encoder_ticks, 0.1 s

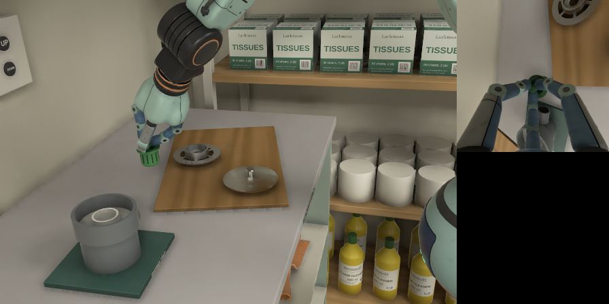R joints -18 24 106 -59 30 -90, 580 86 146, 53 -25 -81, -75 31 -58, 9, tips 0 -12 146, 11 6 146, -11 6 145. Torso joints 299. Base. Camera 149 811 493, 32 -85 -42, -94 -33 -6
1842,2322,3254,1372,2384,1022,9,0,-12,146,11,6,146,-11,6,145,299,0,0,2048

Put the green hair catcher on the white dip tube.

1792,2319,3242,1396,2380,988,0,0,0,139,-4,-2,137,3,-2,136,299,0,0,2048
